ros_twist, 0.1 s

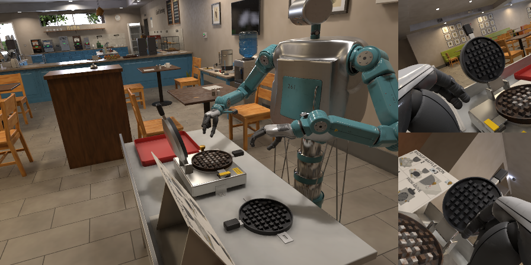R 441 -280 172, 49 27 -83, 80 22 55, 32, tips 15 15 124, 15 80 125, 6 44 74. L 443 67 219, 11 -58 -81, -81 42 -41, 56, tips 15 -11 125, 21 -82 126, 4 -83 125. Base. Camera 1180 729 652, -53 -77 -35, -81 58 -6

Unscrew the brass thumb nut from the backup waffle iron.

right_twist: {linear: {x: 0.000, y: 0.000, z: 0.000}, angular: {x: 0.00, y: 0.00, z: 0.00}}
right_gripper: {position: 0.032}
right_thumb: {thumb_x: 0.000, thumb_y: 0.000, thumb_z: 0.000}
right_index: {index_x: 0.000, index_y: 0.000, index_z: 0.000}
right_middle: {middle_x: 0.000, middle_y: 0.000, middle_z: 0.000}
left_twist: {linear: {x: 0.000, y: 0.000, z: 0.000}, angular: {x: 0.00, y: 0.00, z: 0.00}}
left_gripper: {position: 0.056}
left_thumb: {thumb_x: 0.000, thumb_y: 0.000, thumb_z: 0.000}
left_index: {index_x: 0.000, index_y: 0.000, index_z: 0.000}
left_middle: {middle_x: 0.000, middle_y: 0.000, middle_z: 0.000}
cmd_vel: {linear: {x: 0.004, y: -0.018}, angular: {z: -0.01}}
